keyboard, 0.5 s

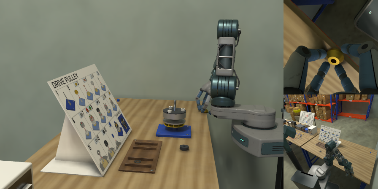R 343 453 1790, -33 94 5, -14 0 -99, 34, tips 0 -27 158, 46 0 158, 0 27 158, -16 0 157. Base. Camera 473, 0 21 98, 100 -1 0

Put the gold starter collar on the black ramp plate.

> d1 r1 i1 j4 x1 ring 3 0 0
